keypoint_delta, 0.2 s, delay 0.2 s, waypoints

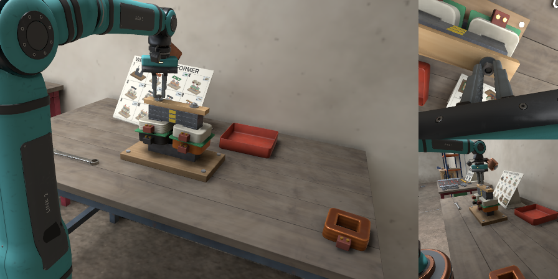R -143 291 1038, 0 100 0, -98 0 -22, 17. Camera 520, 3 39 92, 100 -8 0

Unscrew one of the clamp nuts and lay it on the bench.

R500501500476499520524499475
